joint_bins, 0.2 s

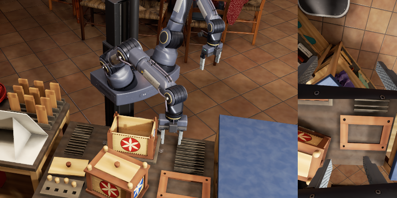R joints 2 49 -4 46 -20 80 38, 640 -319 277, 7 -6 -100, 66 75 0, 58. L joints -6 0 -1 120 -22 63 16, 332 240 281, 0 0 -100, 0 100 0, 110. Torso joints 477. Base. Camera 1396 -1118 1350, -59 52 -62, 63 77 4

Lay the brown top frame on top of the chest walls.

135 130 134 121 131 140 138 134 128 128 128 128 128 128 128 255 128 128 128 128
